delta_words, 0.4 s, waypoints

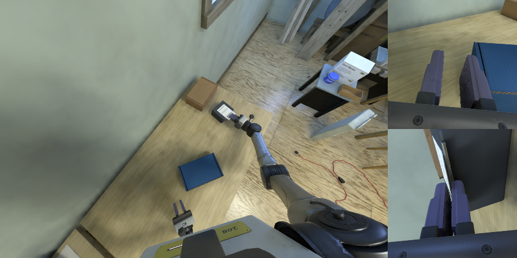R 269 819 412, -66 26 71, 18 96 -19, 5. L -80 749 -117, -39 2 92, 91 13 39, 22. Base. Camera 900, 0 93 36, 100 0 0

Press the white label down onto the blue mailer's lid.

R up 1 away 1 close 4 B500500500
